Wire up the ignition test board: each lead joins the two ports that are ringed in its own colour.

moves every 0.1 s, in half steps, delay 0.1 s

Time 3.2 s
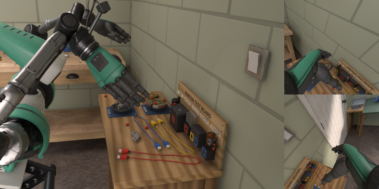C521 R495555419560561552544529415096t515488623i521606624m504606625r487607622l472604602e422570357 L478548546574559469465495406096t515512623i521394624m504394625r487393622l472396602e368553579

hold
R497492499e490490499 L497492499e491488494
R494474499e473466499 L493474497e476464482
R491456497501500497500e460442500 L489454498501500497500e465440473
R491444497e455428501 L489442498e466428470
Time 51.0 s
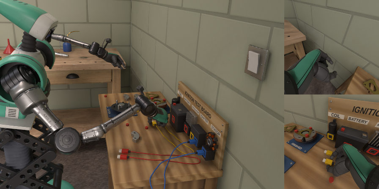C521 R519644534482586548593499536011t515529624i515566625m506544574r490540566l478539560e434629463 L470613668567571478470500405015t514474624i515432625m507457574r490459566l478461560e347564665

Rt500503500
Rt500503500i501495500
Rt500504500i501495500
Rt500509498i501491497m500500499r500500499l501500499
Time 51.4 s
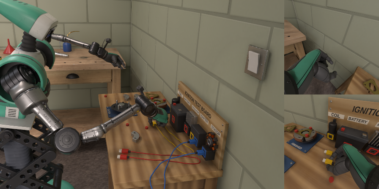C521 R519644534482586548593499536007t516530624i515562626m506544574r490540566l478539560e434629463 L469613668567571478470500405015t514474624i515432625m507457574r490459566l478461560e347564665

R500500500t501519493i503481492m500500497r500500497l501500497
R500492500t502529487i505473486
R500480500t502525490i504477490m500500497r500500497
R501466497500510500500t501516494i502485494m500500497r500500497l501500498
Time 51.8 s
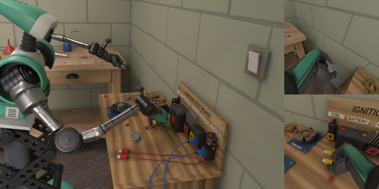C521 R519644534482586548593500536004t515532624i516559625m506544572r490540563l479539557e434629463 L470613668567571478470499405015t514474624i515432625m507457574r490459566l478461560e347564665

R499456488500526500500t501511497i500489496m500500497l501501498
R501452473502542499500t503511497m500500497r500500497l501500498
R504452452501552497500t503513496i502487495m500500497r500500497l500500498
R508460437500558500500t503517494i503485494m500500497l500500498
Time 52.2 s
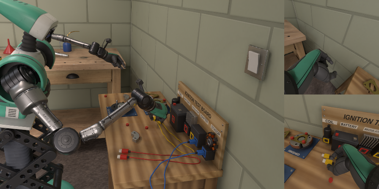C521 R519636531491586550598499520005t515532624i516560625m506544568r490540561l479540555e433629460 L470613668567571478470499405015t514474624i515432625m507457574r490459566l478461560e347564665

R512470427500560500500t502520493i503482493m500500497r500501497l500500498
R515482425500560500500t503522492i504479492m500500497l500501498
R517490424499560498500t503525491i504477490m500500497
R520496425499560498500t503527489i504474488m500501498r500501499
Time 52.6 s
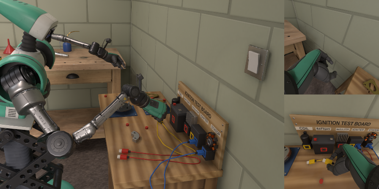C521 R522629517514586550597498477005t516532624i516559625m506544565r490540557l479540552e429629455 L470613668567571478470499405015t514474624i515432625m507457574r490459566l478461560e347564665

R523502427500560500500t504527489r500502499l500501499e500500500
R530506430500560500500
R535510434498560501500
R538516441498560501500
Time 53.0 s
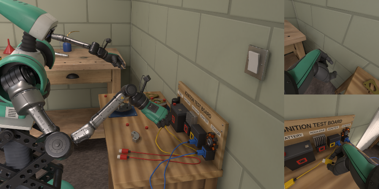C521 R529629499537585538574498433005t515533624i517559625m506545563r490542556l478541551e430630456 L470613668567571478470500405015t514474624i515432625m507457574r490459566l478461560e347564665

R543520452497562499500
R542522470497560499500
R541522485497556499500
R533518495497550499500
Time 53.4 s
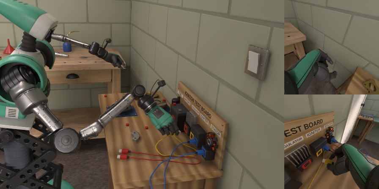C521 R537632489548585521543497410005t515533624i517559625m506545563r490542556l478541551e435629464 L470613668567571478470500405015t514474624i515432625m507457574r490459566l478461560e347564665

R526514502499540498500
R515508504500526500500t505523491i503477490r499501499
Rt504515495i501485494m500500499
Rt503511496i501489496
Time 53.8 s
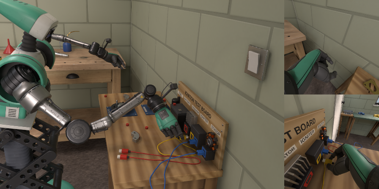C521 R543635488552585505515497401005t516533624i516559625m506545563r490543556l478541551e441626475 L470613668567571478470500405015t514474624i515432625m507457574r490459566l478461560e347564665

R500500500
hold
Rt500511497m500500501
R502500499498496501500
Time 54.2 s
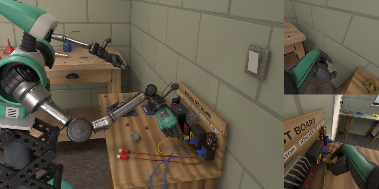C521 R543636488552585505515496401006t518532624i516560625m507545562r490543555l478542551e442626476 L470613668567571478470499405015t514474624i515432625m507457574r490459566l478461560e347564665

R504500499496490501500e500496486
R506498498494484502500
R508498497492480503500
R509500499494484502500
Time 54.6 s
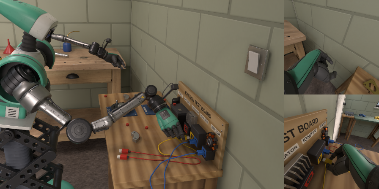C521 R544636488551586506521494402006t518532624i516560625m507545563r490543555l478542551e442625473 L470613668567571478470500405015t514474624i515432625m507457574r490459566l478461560e347564665

R511500502
R514498503t499512496
R511498502
R508500502
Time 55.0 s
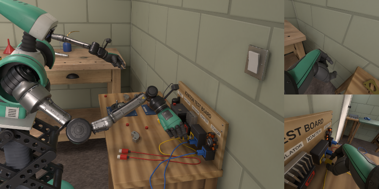C521 R547635489550586507528491404006t517532624i516560625m507545563r490543555l478542551e443624473 L470613668567571478470500405015t514474624i515432625m507457574r490459566l478461560e347564665

R506500501
R504500502
Rt501514496i502485495
Rt502517494i503483493
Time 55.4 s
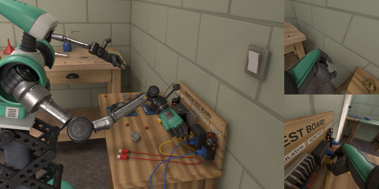C521 R547635489550586507528491404006t516532624i516560625m507545563r490543555l478542551e443623474 L469613668567571478470500405015t514474624i515432625m507457574r490459566l478461560e347564665

Rt503520493i504480492
Rt503522492i504477490
R503500501t503525490i504475489
Rt502526489i502473487
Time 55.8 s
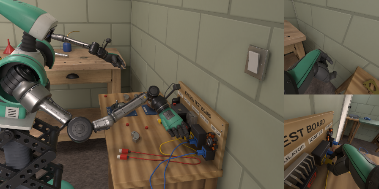C521 R547636489550586507528491404005t517533623i519560625m507545563r490543555l478542551e443623474 L469613668567571478470500405015t514474624i515432625m507457574r490459566l478461560e347564665

hold
R499500503t503523491i502474488
R497502499t503516495i503482493m500500499
R498502497t502515495
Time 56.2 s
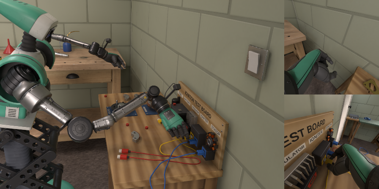C521 R548635489550586507528492404004t516533623i516560625m507545563r490543555l478542551e443623474 L469613668567571478470500405015t514474624i515432625m507457574r490459566l478461560e347564665

R501502494t502519493i503480492
R504502495t501514496i501485495
Rt501512497i501487496
Rt502515495i502484494m500500501
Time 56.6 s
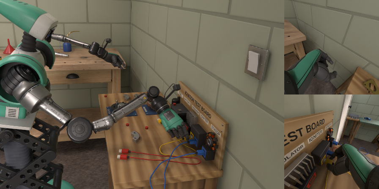C521 R548636488550586507528492404005t516533624i516560625m507545562r490543555l478542551e443624473 L469613668567571478470499405015t514474624i515432625m507457574r490459566l478461560e347564665

R503500501t503519493i503482492
Rt503522492i504479491
Rt504525490i504477489
R501500502t504527489i505474488
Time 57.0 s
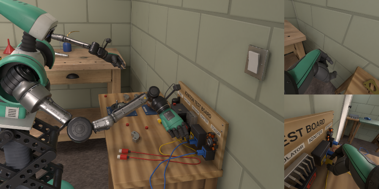C521 R548636488550586507528492404005t515532624i516559625m507545563r490543555l478542551e443624474 L469613668567571478470500405015t514474624i515432625m507457574r490459566l478461560e347564665

hold
Rt504526489i502473487
Rt505526489
hold
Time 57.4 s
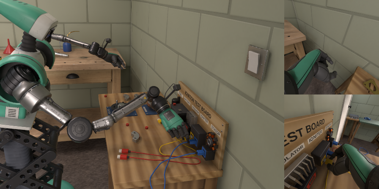C521 R548636488550586507528492404005t515533624i516559625m507545563r490543555l478542551e443624474 L469613668567571478470500405015t514474624i515432625m507457574r490459566l478461560e347564665

R503500501501502497500
R502502503501506494500
R504504507501510494500
R507502507499514503500
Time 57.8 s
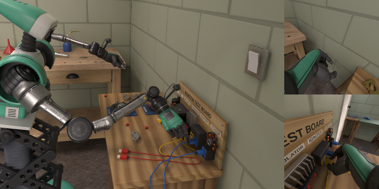C521 R548636489552585506525491404004t515533624i516559625m507545563r490543555l478542551e443624475 L469613668567571478470500405015t514474624i515432625m507457574r490459566l478461560e347564665

R512496507498512511500
R514494507498508518500
R514496507500504514500
R512502507500504500500
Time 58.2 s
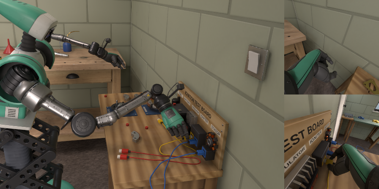C521 R548635489546589501518492402004t513533623i516560625m507545563r490543555l478542551e446620479 L469613667567571478470500405015t514474624i515432625m507457574r490459566l478461560e347564665

R509508506501502483500t508525490i505473488
R506516506502502467500
R508514504503500472500
R512504504499500503500
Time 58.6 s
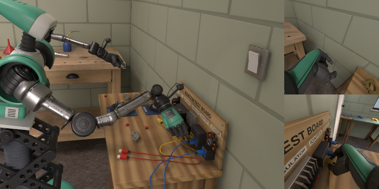C521 R549636489554584501515491402004t513535623i516561625m507545563r490543555l478542551e445622479 L469613667568571478470500405015t514474624i515432625m507457574r490459566l478461560e347564665

R518490505497500531500t509524490i505472486
R522488507495498544500
R519490507498498533500t505524490i505472487
R512502507501498497500
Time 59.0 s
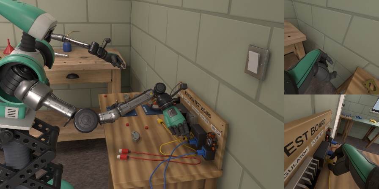C521 R549635489541591500516492402003t512535623i515561625m507545563r490543555l478542551e449616483 L469613667568570478470500405015t514474624i515432625m507457574r490459566l478461560e347564665

R506516506503500465500e472546468
R503522505503500450500
R506520506503498465500
R513508506499498503500
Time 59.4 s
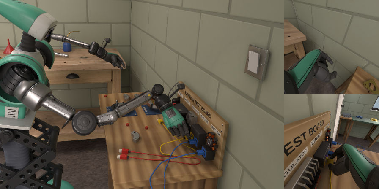C521 R549635489555584500514491401003t511536622i515561625m507545563r490543555l478542551e445621479 L469612667568570478470500405015t514474624i515432625m507457574r490459566l478461560e347564665

R521498506497498535500
R525492505497498550500
R521492506497498535500
R512502504499498496500
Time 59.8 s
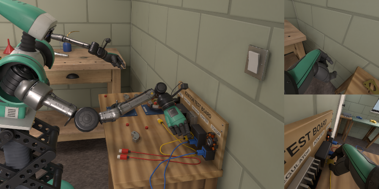C521 R550635490540591500516493402003t509536622i515562625m507545563r490543555l478542551e450615484 L469613668568570478470500405015t514474624i515432625m507457574r490459566l478461560e347564665

R505512504503498465500
R505518504503498457500
R508518504504500466500
R511514505502498482500
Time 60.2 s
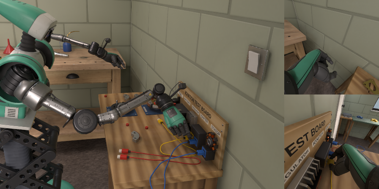C521 R550635490552585501515491402002t508536622i515562625m507545563r490543555l478542551e446620480 L469612667568570478470500405015t514474624i515432625m507457574r490459566l478461560e347564665

R512512504500498493500
hold
hold
hold
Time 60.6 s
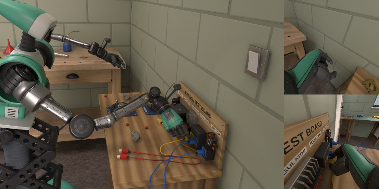C521 R550635490559581501514491401002t509537622i515562626m507545563r490543555l478542551e444623479 L469613668568570478470500405015t514474624i515432625m507457574r490459566l478461560e347564665

R509506503498498516500
R504500499497496528500
R502500496497486521500
R497500492498476508500e491506465
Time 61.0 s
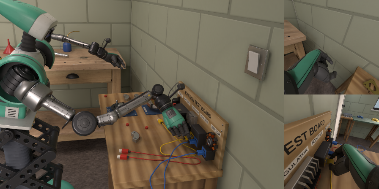C521 R550635490549587502518492402003t510536622i516562626m507545563r490543555l478542551e446620480 L469613668567571478470500405015t514474624i515432625m507457574r490459566l478461560e347564665

R496500493500480500500
Rt504518493i504478491
Rt500507498i501493498
Rt498500500i499501500
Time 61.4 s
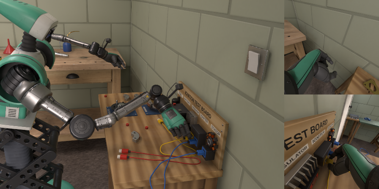C521 R549635489548588507528492404004t513535623i518561626m507545563r490543555l478542551e445622475 L469613668567571478470500405015t514474624i515432625m507457574r490459566l478461560e347564665

Rt498500500i498502500
Rt498499499i498502499
Rt499499499i499502499
Rt499495500i499505500m500500502r500499501l500499501
Rt502493501m500501504r500499502
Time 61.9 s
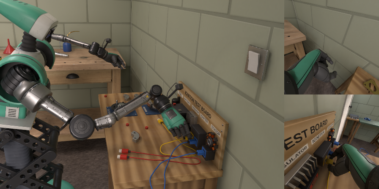C521 R549635489548588507528492404008t512532623i515564625m507545563r490543555l478542551e445622475 L470613668567571478470500405015t514474624i515432625m507457574r490459566l478461560e347564665

Rt503493501m500499505r500499505l501498505
Rt503496501i500505500m500498507r500499504l501499504
Rr500499506
R498500497506502491500i499505501m499501503r500499505l500500502
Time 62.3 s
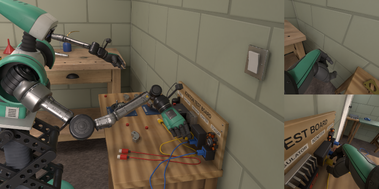C521 R549635489548588506528492404015t514525624i516566625m507544570r490541560l478540555e445622475 L469613668567571478470499405015t514474624i515432625m507457574r490459566l478461560e347564665

R495502496513504480500i498506501m500500502r500499505
R493504497516506473500m500500502r500500502l500500502
R493504497516506470500m500499503r500500502
R493504497514506474500i499505501r500500501l501500502
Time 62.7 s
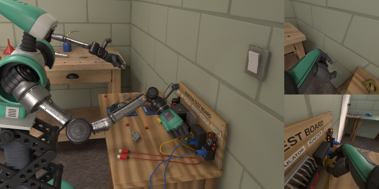C521 R549635489558580511525495403016t515524624i515568625m507544572r490540565l478539557e441626473 L469613668567571478470499405015t514474624i515432625m507457574r490459566l478461560e347564665

R495504496513506480500
hold
Rl500500501
hold
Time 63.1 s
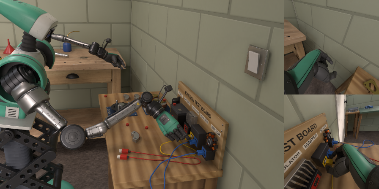C521 R548635489570570515521499402017t515524624i515569626m506543574r490540566l479539559e437630471 L469613668567571478470499405015t514474624i515432625m507457574r490459566l478461560e347564665

Rt501504501i500495500
Ri500494500
Rt500504500i500493499
Rt500506500i501493500
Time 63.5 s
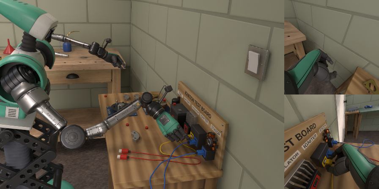C521 R548635489570570515521499402011t515528625i515565626m506543574r490540566l478539559e437630471 L470613668567571478470499405015t514474624i515432625m507457574r490459566l478461560e347564665

Ri501494500
Rt500505500i501495500
Rt501506498i501493497
Rt502517494i503483493m500500497r500500497l501500498
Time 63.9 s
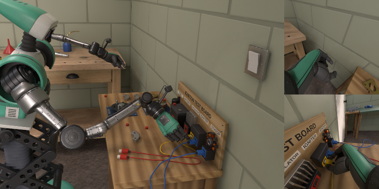C521 R548635489570570515521500402006t515531625i516561626m506543574r490540566l478539559e436630471 L470613668567571478470500405015t514474624i515432625m507457574r490459566l478461560e347564665

Rt503527488i505473487
Rt503529488i505473487m500500497r500500497l501500497
Ri505472487m500500497r500500497
Rm500500497r500500497l501500498
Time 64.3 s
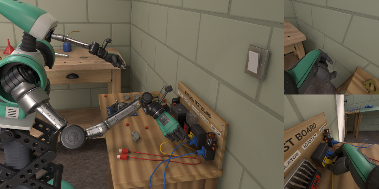C521 R548635489570570515521500402004t515533624i516559625m506543571r490540563l479539556e437630471 L470613668567571478470500405015t514474624i515432625m507457574r490459566l478461560e347564665

Rt503528488m500500497r500500497l500500498
Rm500500497r500500497l500500498
hold
R501500502500504500500m500500497r500501497l500501498
R504500507500514500500
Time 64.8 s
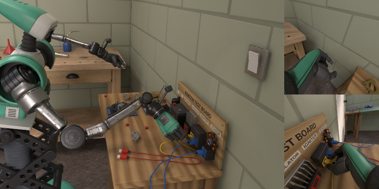C521 R548635489570570515521500402004t515533624i516559625m506544567r490540559l479540554e437630471 L470613668567571478470500405015t514474624i515432625m507457574r490459566l478461560e347564665

R506504508502516489500i506472486m500500497l500501498
R506512506504510473500
R508512504t505527489m500501498r500501499l500501499
R514500503499500510500e519484507
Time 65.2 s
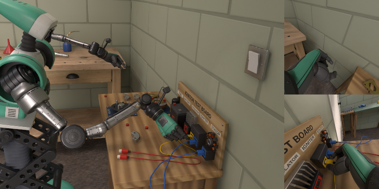C521 R549636489578562509512499401003t513534624i516560625m507544564r490541557l478541552e436631473 L469613668567571478470500405015t514474624i515432625m507457574r490459566l478461560e347564665

R518488505494500535500e544458523
R519484504494498545500t507526489r499501499e552444535
Re531464525
R508504504501498490500
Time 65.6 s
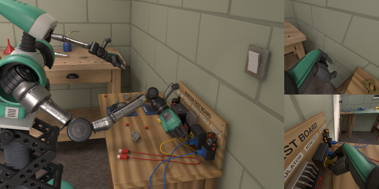C521 R550634489562578508512500401003t511534623i515560625m507545563r490542556l478542551e442625477 L469613667568571478470500405015t514474624i515432625m507457574r490459566l478461560e347564665

R505516504503500462500
R505522504507500450500
R508518504504498471500
R513502506499498510500t506527489i506470486r500501500
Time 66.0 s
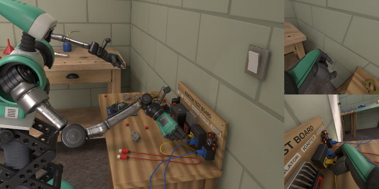C521 R549636489579561509512500401003t513534623i515560625m507545563r490542556l478542551e437631474 L469613667568570478470500405015t514474624i515432625m507457574r490459566l478461560e347564665

R519488507495500539500
R522482507493500550500
R518490505496498529500
R511504505502498489500e495506489
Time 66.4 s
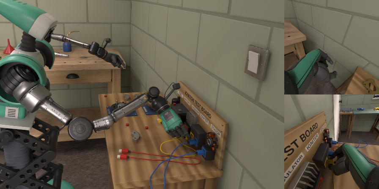C521 R550634490561579507512500401003t510535623i515561626m507545563r490543556l478542551e443625478 L469613668568571478470500405015t514474624i515432625m507457574r490459566l478461560e347564665

R505516504506498458500e463540467
R502524503506498448500
R508518504
R513504506499498510500
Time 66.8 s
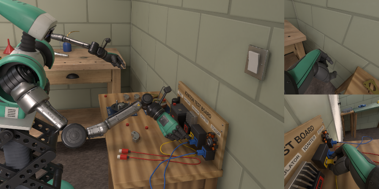C521 R550636490579561509512499401003t512535623i515561626m507545563r490543556l478542551e437630474 L469612667568570478470500405015t514474624i515432625m507457574r490459566l478461560e347564665

R519492507493498540500
R523488506493498550500
R518492505
R509506503502500489500
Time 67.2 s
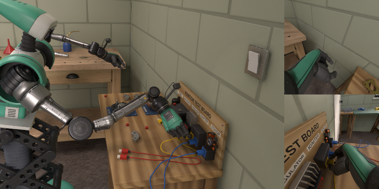C521 R551634490561579507512500401003t510535623i515561626m507545563r490543556l478542551e443625478 L469613668568571478470500405015t514474624i515432625m507457574r490459566l478461560e347564665

R504514502505500463500
R504518502506498458500
R507516503503498469500e473524477
R509512503502498484500
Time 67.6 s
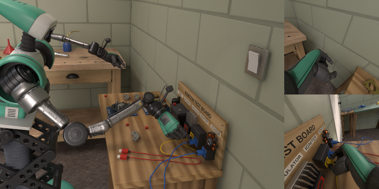C521 R550635490577563509512500401003t511535623i515561626m507545563r490543556l478542551e438630475 L469613667568570478470500405015t514474624i515432625m507457574r490459566l478461560e347564665

hold
hold
R514504503497498514500
R517498503496498529500
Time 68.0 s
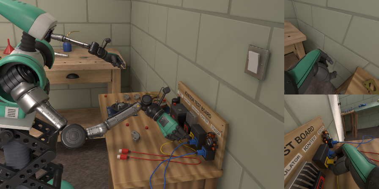C521 R550635490579561509512500401003t511535623i515561626m507545563r490543556l478542551e437631473 L469613668568570478470500405015t514474624i515432625m507457574r490459566l478461560e347564665

R519492504494500542500
R521490506494500542500
R515500504498498508500
R508510502503498472500
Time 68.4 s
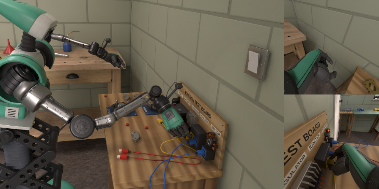C521 R551634490560580507512500401003t509535623i515561626m507545563r490543556l478542551e444623479 L469613668568571478470500405015t514474624i515432625m507457574r490459566l478461560e347564665

R506516501506498458500
R507518503506498462500
R509516503503498476500
hold
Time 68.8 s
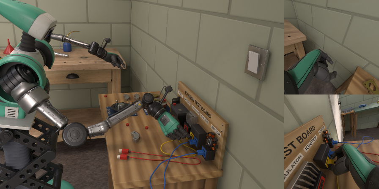C521 R551635490578562509512500401003t510535623i515561626m507545563r490543556l478542551e438630475 L469612667568570478470500405015t514474624i515432625m507457574r490459566l478461560e347564665

hold
R507506503500500500500e504496495
R501500502
R501500502t506518494i504478491m500500502r500499502l501499501
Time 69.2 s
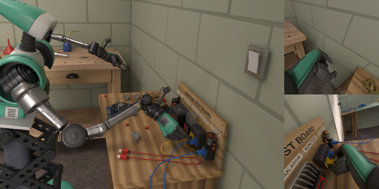C521 R550635490579560509512500401003t511535623i515561626m507545563r490543556l478542551e437631473 L469613668567571478470500405015t514474624i515432625m507457574r490459566l478461560e347564665

Rt505503499i501494497m500500504r501496504l501497503
R501500502t504492501i500505499m500498508r500498508l501498507
Rt504491502i499507500m500499509r500499507
Rt504491501i500507500
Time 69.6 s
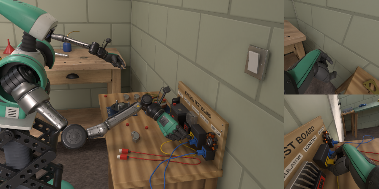C521 R551635490579560509512500401007t514531623i515564625m507543569r490540562l479539556e437631473 L469613668567571478470500405015t514474624i515432625m507457574r490459566l478461560e347564665

R500500500t501496501m500500502r500500502l500500502
Rt500499500i500501500m500500501r500500501
Rr500500501l500500501
R499500498i500499500
R496496498i500499500
